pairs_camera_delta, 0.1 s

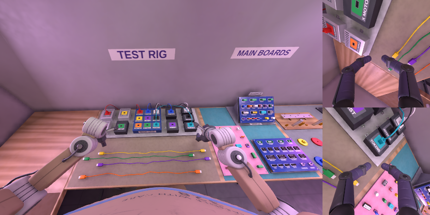R 236 146 648, 0 14 99, 62 -78 11, 24, tips 0 -20 146, 0 20 147. L -341 173 623, -35 40 84, 42 88 -24, 24, tips 0 21 146, 0 -20 147. Base. Head 0 48. Camera 1490, 0 -67 -75

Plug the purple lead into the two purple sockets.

R: position x=+15 y=+29 z=-4 rotation rx=-8.1 ry=+0.9 rz=-9.8 grip=-1 thumb thumb_x=+0 thumb_y=+0 thumb_z=+0 index index_x=+0 index_y=+0 index_z=+0 | L: position x=-8 y=+16 z=+0 rotation rx=-5.1 ry=+0.4 rz=+3.4 thumb thumb_x=+0 thumb_y=+0 thumb_z=+0 index index_x=+0 index_y=+0 index_z=+0 | base forward=+0 left=+0 turn_left=+0.0
